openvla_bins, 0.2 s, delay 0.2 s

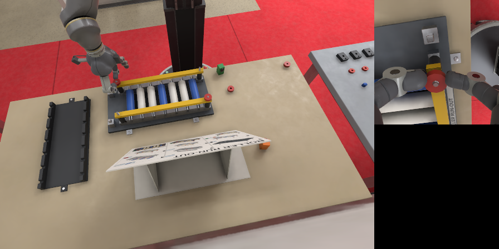R -297 -173 824, 3 42 91, 1 -91 42, 21, tips 0 -24 157, 30 94 176, 0 20 160, -30 95 176. Base. Camera 1594, -3 -44 -90

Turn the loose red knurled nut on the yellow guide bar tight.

128 128 127 129 158 186 7 128 127 129 128 128 128 128 129 128 128 128 128 128 128 128
